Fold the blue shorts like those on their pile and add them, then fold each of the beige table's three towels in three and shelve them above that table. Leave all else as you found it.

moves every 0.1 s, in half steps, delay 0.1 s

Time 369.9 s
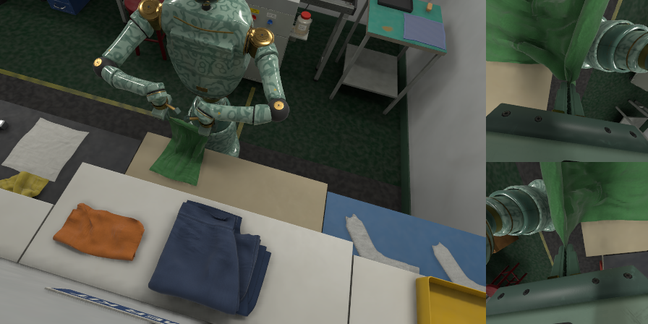C562 R437766445504599515473515405002e374722475 L487771429504599515527485595003e556707421

R502500510 L502500508
R504502515502500500500 L505502513
R506506523 L507506519
R507508527 L507510521
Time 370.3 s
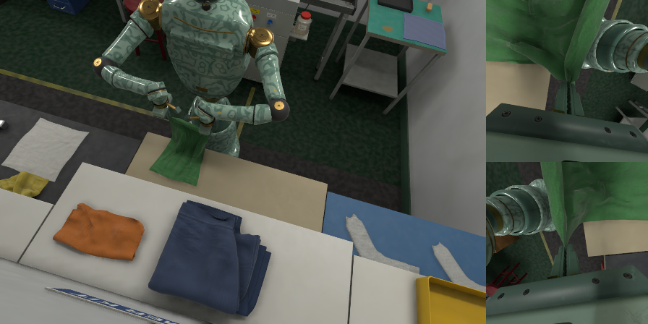C562 R437766447504599515473516405002e374723476 L487772431504599515527485595003e557708421

R507514527 L507514521
R506518523 L507516519501500498500
R505524519 L504522515
R504530515e504530517 L503528512
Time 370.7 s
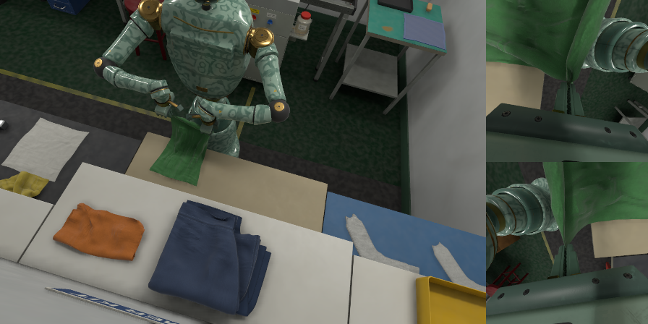C562 R439770452504599515473516405002e373725477 L488775435505599515527484595003e557710421

R502532510 L502532508
R500530500 L500532502
R497528486 L501532496e502528510
R494524477 L499530490
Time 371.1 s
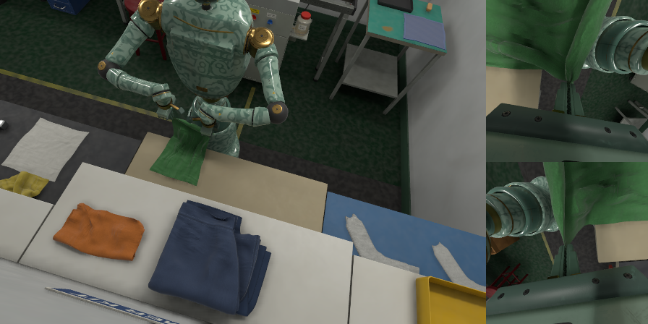C562 R439777453504599516473516405002e375730481 L489782436505599515527484595003e557714423

R493516473 L497520486
R490508469 L496510485
R490504468 L496506483
R490502468 L495504479
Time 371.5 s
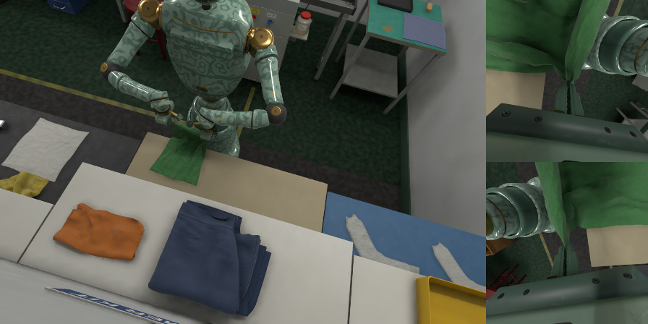C562 R437780447504599516473516405002e377733481 L488786433505599515526484595003e556718424

R490502468 L494502477
R489504466500498500500 L494502477
R490506468 L494504477
R492506467e513510495 L495504479
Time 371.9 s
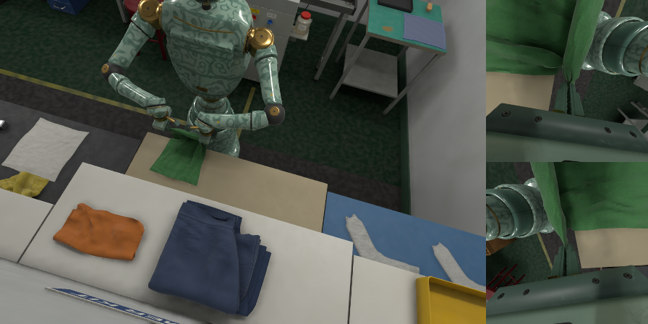C562 R435781439504599516474517405002e379732478 L486787427505599515526484595003e554718423

R492508469 L493504479
R491510471 L495504479
R491508473 L495504479
R494508477 L496504483
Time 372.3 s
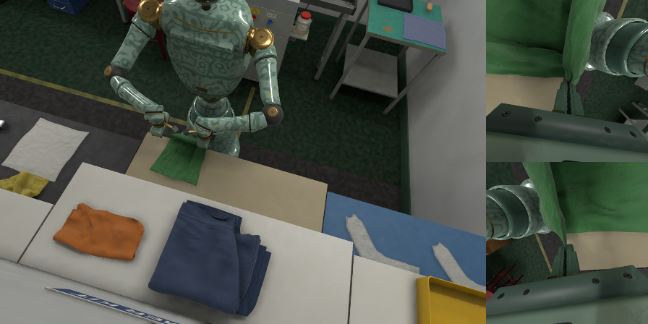C562 R433783433504599516474517405002e381734477 L485788423505599515527484595003e553718423

R496506483 L497502486
R497504488 L498502492
R499502494 L499500496
hold
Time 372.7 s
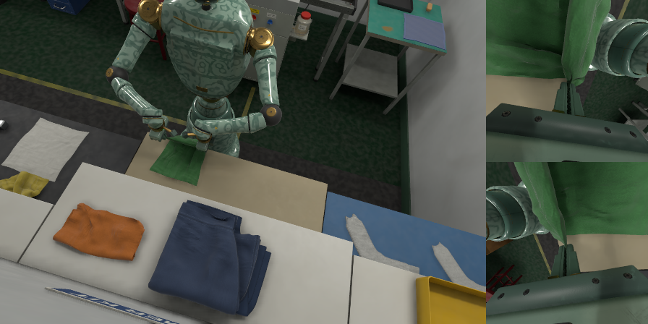C562 R432784429504599516474516405002e383734476 L484789420505599515526484595003e552719423

hold
hold
R497502497 L500500498
R496504491502502500500 L499502494502500501500
R497506486504502499500 L498502490504500501500
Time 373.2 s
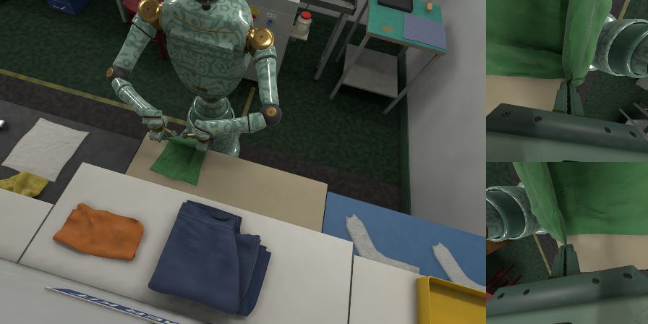C562 R432785429504599516474517405002e384734476 L484789420505599515527484595003e551719423

R496508485504500499500 L497504488504500499500
R494510483504500499500 L497504486504500499500
R493514481504500499500 L496504485506500499500
R493516481504500499500 L496506485506500499500
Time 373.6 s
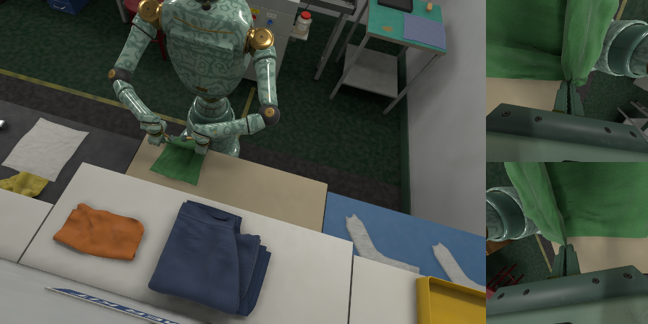C562 R431787425505598519473520406002e386734474 L483790417505598519526481594003e550719423

R496516483506500499500 L497508486506500499500
R496514485506500499500 L497508488506500499500
R497512486504500499500 L498506490
R496510491502500500500 L499504494504500499500
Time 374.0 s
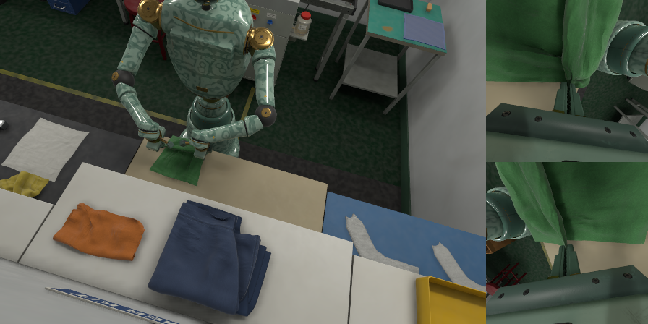C562 R430791421507597524474524407002e391735471 L482792414506597523526476593003e546720423

R499508496502500500500 L499504496
L500502498
hold
hold
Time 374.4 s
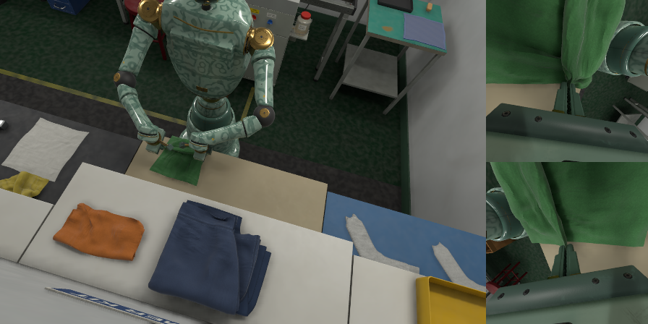C562 R430792420507597525474526407002e392735471 L482792413506597525526475593003e545721423

R497498497500500500510 L500496498500500498510
R496498493502500500519 L498494492500500498518
R497498488500500500500 L497494488
R497498486498500500506 L497494486500500500506
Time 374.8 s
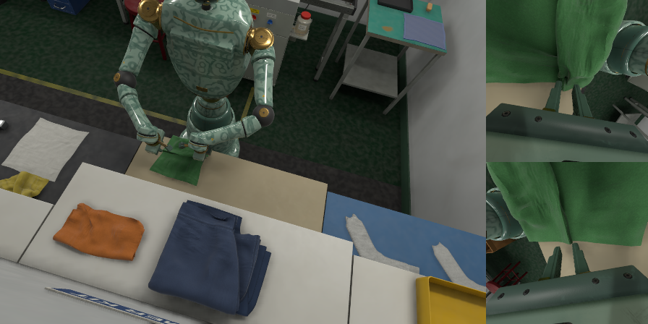C562 R429792419507596525474526407021e393734470 L482792412507597525526475593021e544720423

R496496485496500501500 L496494483498500500500
R496494483494500501504 L493494481494500501505
R496494483 L495494481494500501500
R497494486496500501500 L496494485494500501500
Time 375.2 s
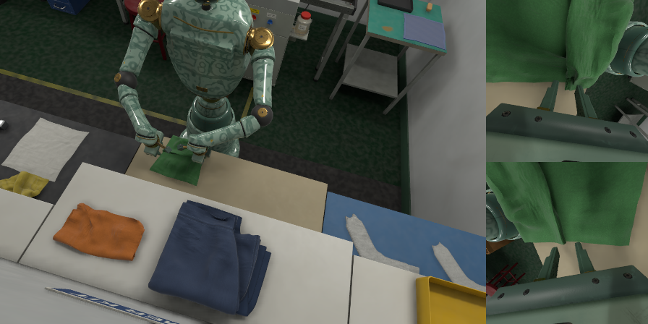C562 R428791415506597522474523406031e395733468 L481791407506597522526477594032e542719422

R498496490496500501500 L497496488
R498496492496500501504 L496496491496500501503
R498492490496500501500 L495492489496500501500
R497488488494500501500 L496488483494500501500
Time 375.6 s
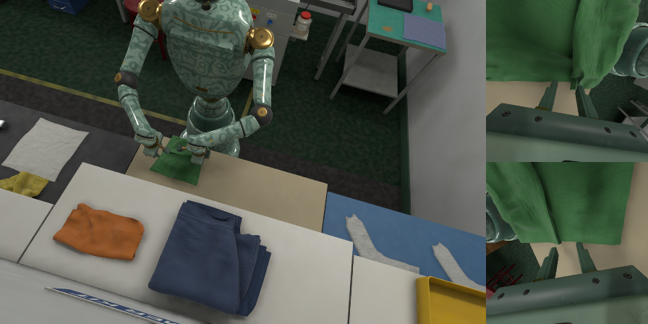C562 R427791413506598520474521406035e395733468 L480790405506598520526479594035e542719422

R496482483492500502500 L493484473492500502500
R492480477490500502503 L489482466490500502503
R491482473488500503500 L488482460488500503500
R490484469486500503500 L489484455488500503500
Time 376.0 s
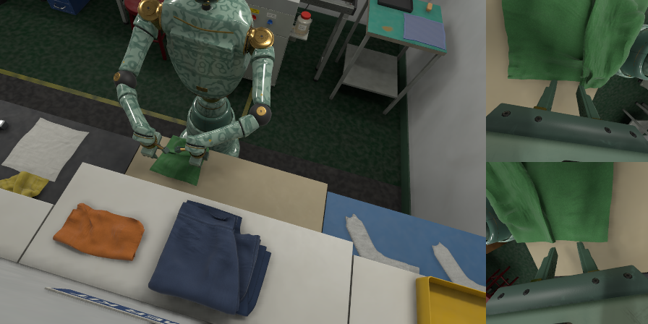C562 R426787409504599514473515405038e394731467 L478787399504599514526485595038e540717422

R492488467486500503500 L488488454486500503500
R492494467488500503500 L486494454486500503500
R490498469488500503500 L485498458489500505500
R489500472491500504500 L487498464491500504503
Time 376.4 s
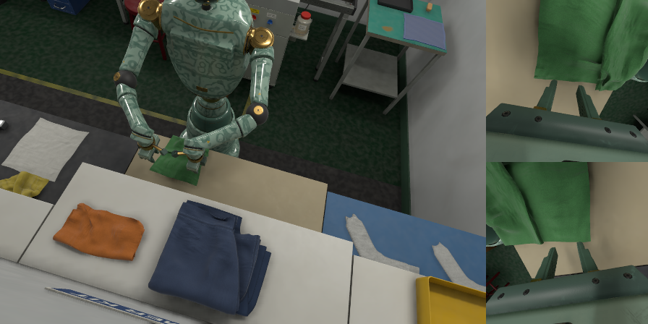C562 R424785402502600505473506404038e395730466 L476785389502600505526495596038e537716421

R491500480493500504500 L489500472492500502500
R497500486494502501500 L493500481494500501500
R498498492 L498500490
R500498498 L500500498498500500500
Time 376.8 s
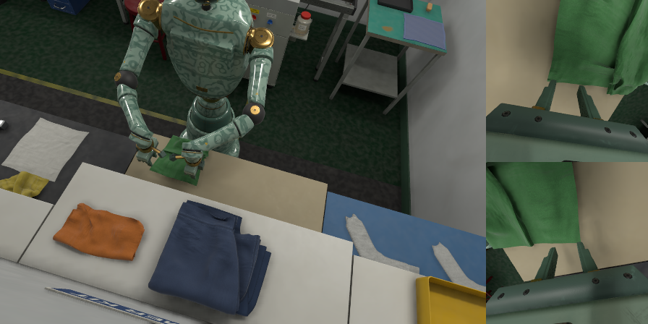C562 R423786397500600501472501404038e397729465 L473785383500600501527499596041e533716421

hold
hold
R500502500 L500502498
R501506496 L498506492
